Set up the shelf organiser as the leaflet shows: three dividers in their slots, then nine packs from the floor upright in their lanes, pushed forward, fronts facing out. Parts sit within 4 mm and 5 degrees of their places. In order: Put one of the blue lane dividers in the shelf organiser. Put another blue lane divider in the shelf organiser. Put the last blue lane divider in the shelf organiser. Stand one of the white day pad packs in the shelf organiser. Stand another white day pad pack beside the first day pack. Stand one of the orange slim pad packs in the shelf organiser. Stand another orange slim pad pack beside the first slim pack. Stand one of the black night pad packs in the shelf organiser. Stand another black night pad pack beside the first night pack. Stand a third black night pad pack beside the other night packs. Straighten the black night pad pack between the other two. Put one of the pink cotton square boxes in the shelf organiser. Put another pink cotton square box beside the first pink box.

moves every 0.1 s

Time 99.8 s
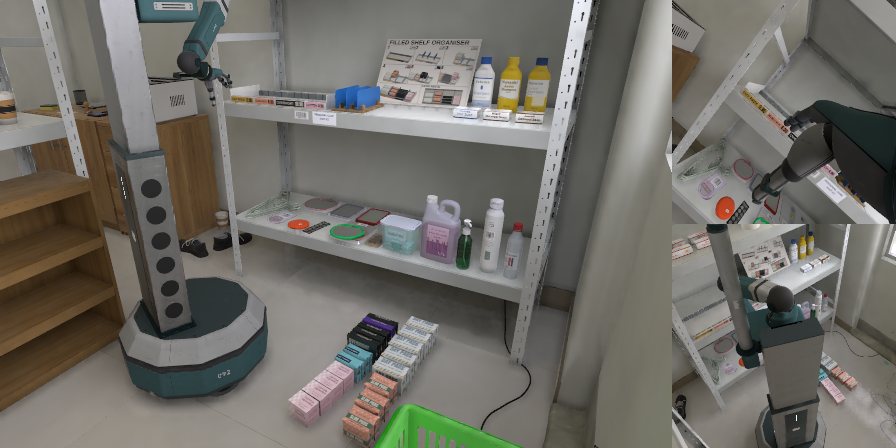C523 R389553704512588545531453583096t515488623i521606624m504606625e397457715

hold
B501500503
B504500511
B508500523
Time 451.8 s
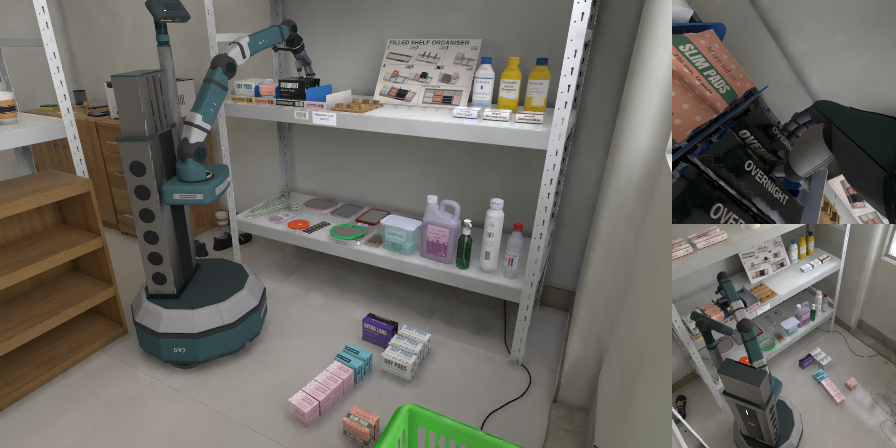C523 R467550780511597480545513588038t515520624i521573626m504574625e395528704

R499500499t500505500i500495500m500495500
hold
R499499498i500494500m500495500
R499500498t500504500i500496500m500495500
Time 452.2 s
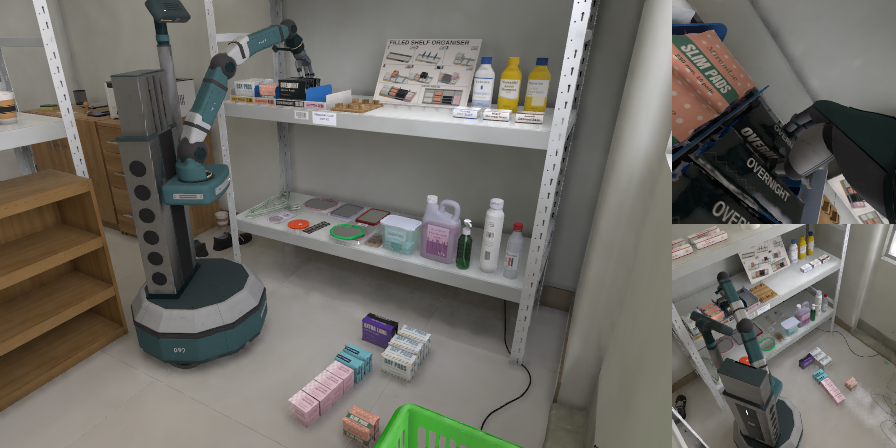C523 R466550780511597480545513588029t515525624i521569626m504569625e394528703

R499500498t500501500i500498500m500499500
R499500498t500505499i500496499m500498499
R499500498t501508498i499494498m500497499
R499499498
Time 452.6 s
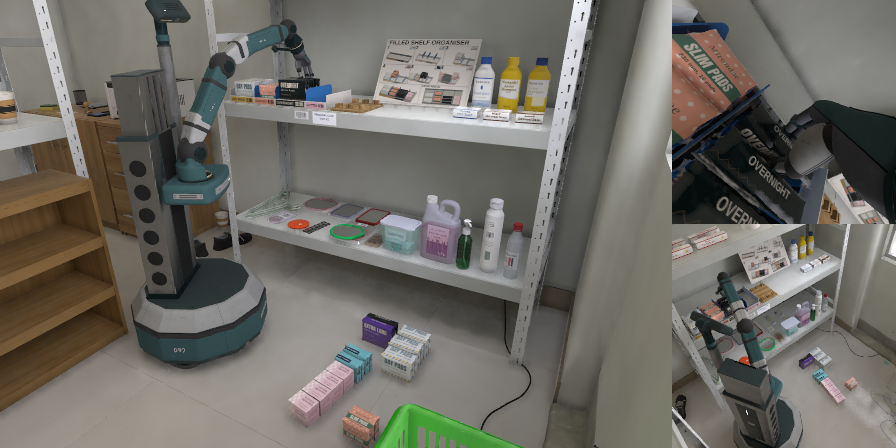C523 R466550779511597480545513588024t515527624i521565625m504567625e393527702

hold
Rt500505499
R500498500
R500496499499500501500
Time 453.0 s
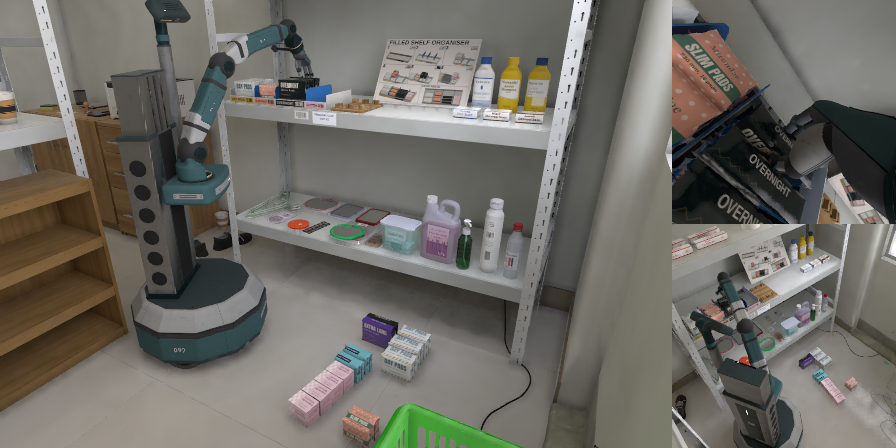C523 R466550779511597480545513588020t515529623i520564624m504565625e393527702

R500495498
R500497498498501502500t501505499
Ri500496500m500498500
R500501499499500501500
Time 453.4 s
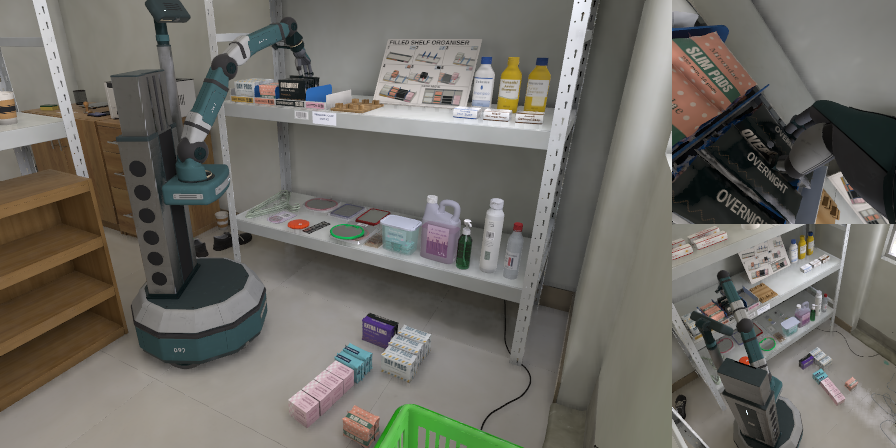C523 R466549778508597478545516588019t515530623i520564625m504565625e395529704

R500502499
R500504500t500504499
R501503501t500501500i500500499m500501500
R500501501t500495501i500505500m500505500
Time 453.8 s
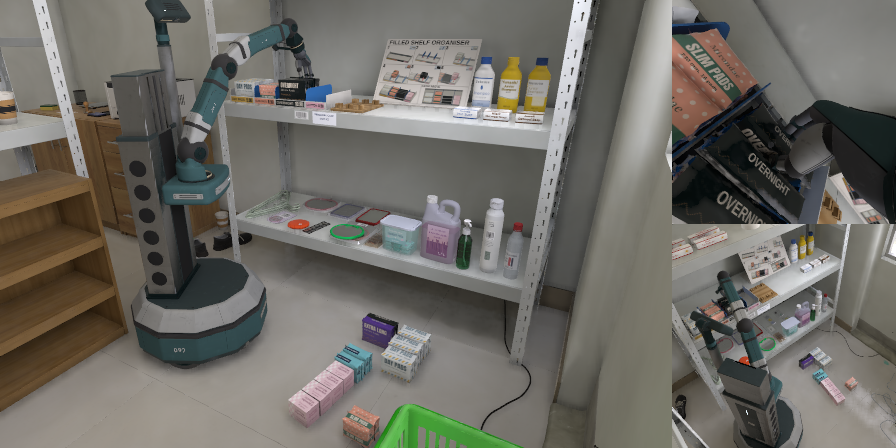C523 R466550778508597478545516588019t515530624i521563625m504565625e395529704

R501500501t500492501i501509500m500508500
R501500502t500492500i501508500m500507500
Rt500494500
R501500501t500497500i500502500
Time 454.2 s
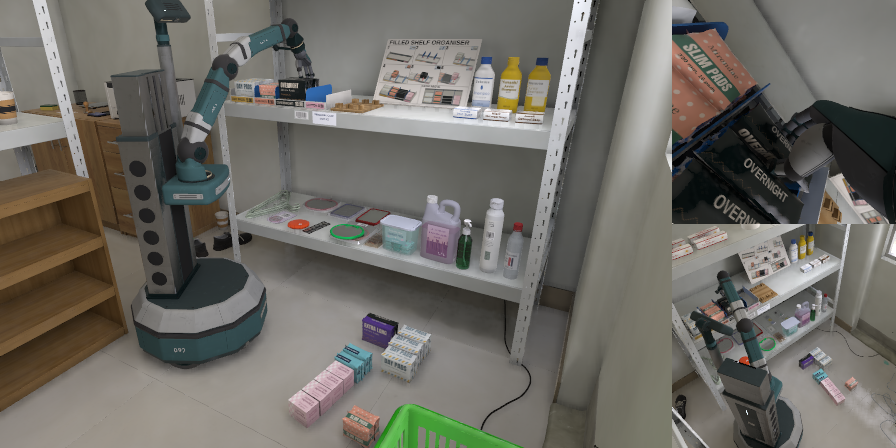C523 R466550779508597478545516588036t515522624i521572625m504573625e396529704

Rt500499500
hold
hold
hold
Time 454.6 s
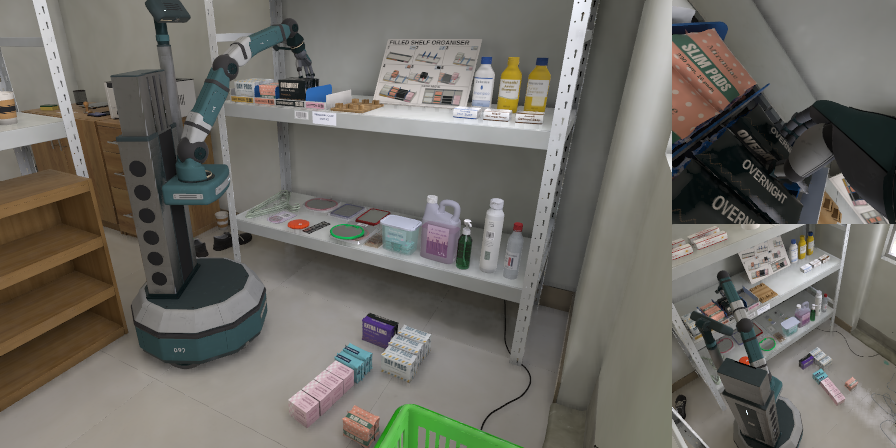C523 R466550779508597478545516588037t515521624i521573625m504573625e396529705

R499497501
R499492501
R499485501
R499479501501499499500t500494500i500506500m500506500
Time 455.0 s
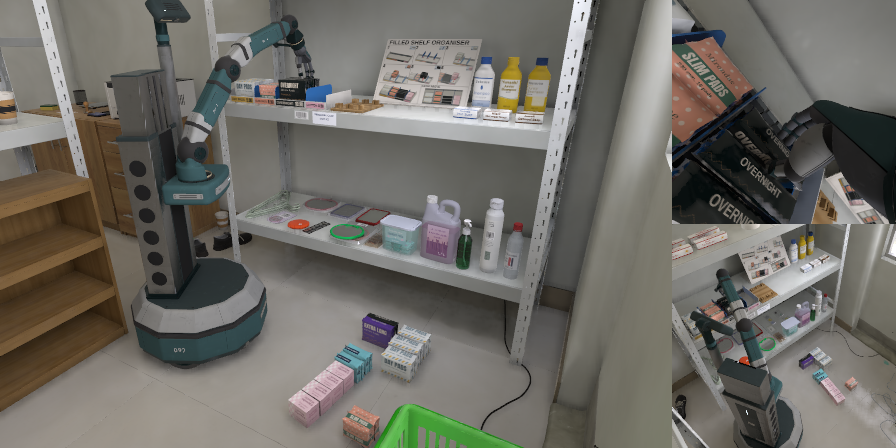C523 R466546780508597478545516588037t515521624i521573625m504573625e397531706

R499473501502499498500
R500470501503500497500
R500476501503500498500
R500484500502500498500m500501500
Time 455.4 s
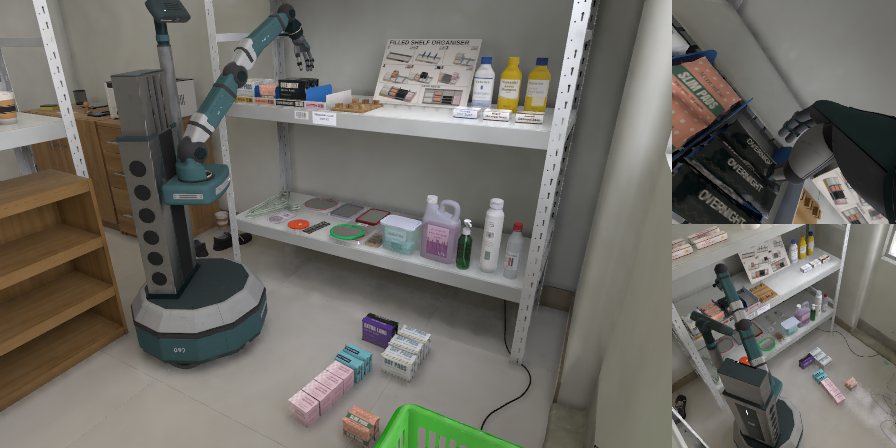C523 R466535780512598482545511589049t515515624i521579625m504579625e403537712

R500492499t500499500
hold
hold
hold
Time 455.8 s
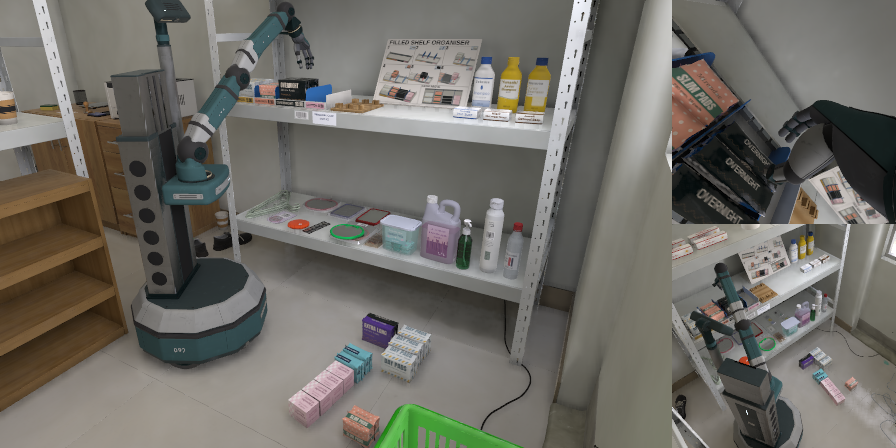C523 R466533780513598483545510589050t515514624i521579625m504579625e405539714

hold
R504500492500502500500t500495500i500505500m500505500
R509500481500504500500t500484500i500517500m500516500
R517498464501507499500t500474499i500527499m500526500
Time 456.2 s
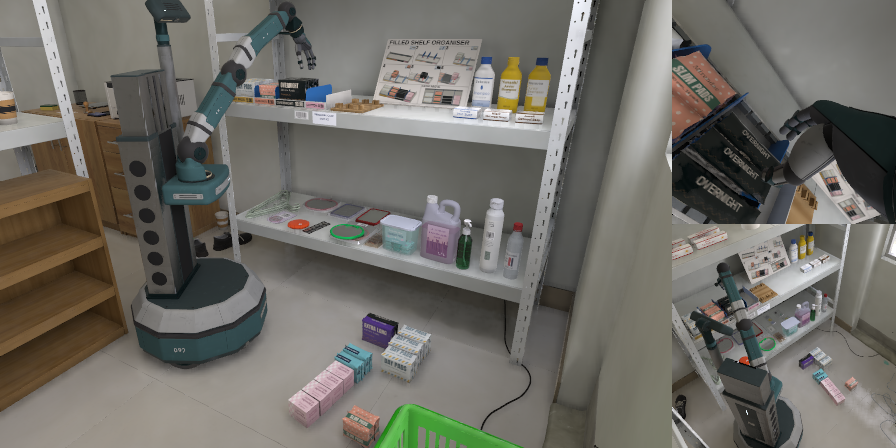C523 R469534775512598482549510587068t515506625i521589626m504589626e402535710

R524499451502511498500t500475497i500525497m500525498
R528499440503513497500
R529499434503514496500m500507498
R528499430504516495500
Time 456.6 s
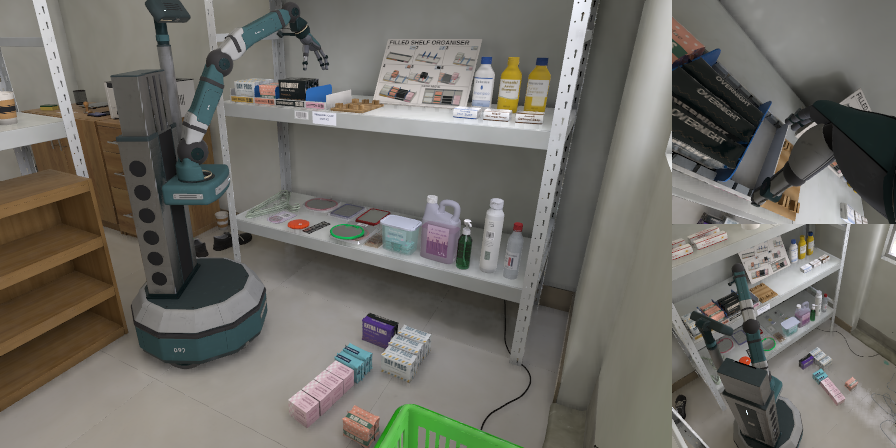C523 R480534750513598484565504576096t515485622i521609623m504609624e394524693

R525499428505516494500
R520499427505516492500
R517500425504516491500
R512500424504517491500
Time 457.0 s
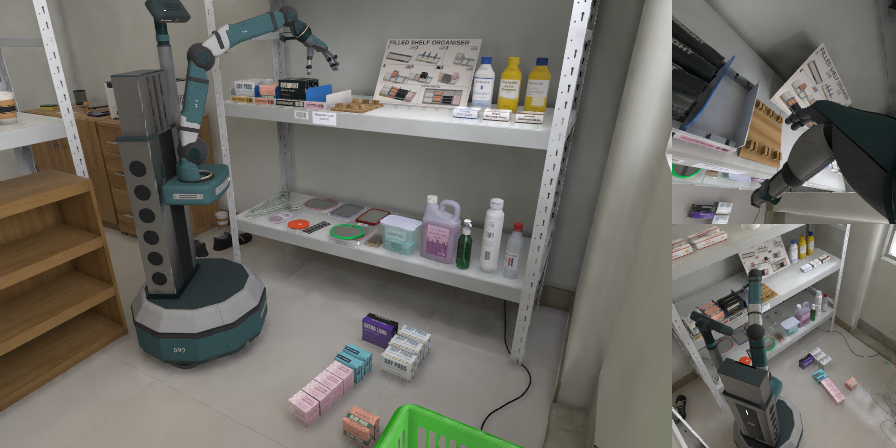C523 R488534720520597487581491558096t515485621i521609622m504610624e381518679

R508501423504518490500
R502507424504518490500
R498514425503517490500
R495525429502517492500
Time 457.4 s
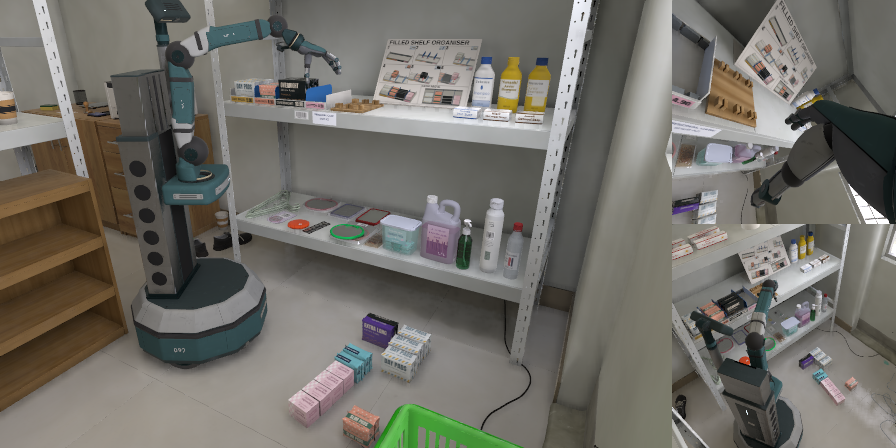C523 R489538690530595487591476535096t515485621i521609622m504610624e365516672

R493536434502516494500
R491546441502515497500
R490552447502514499500
R490557452501513499500
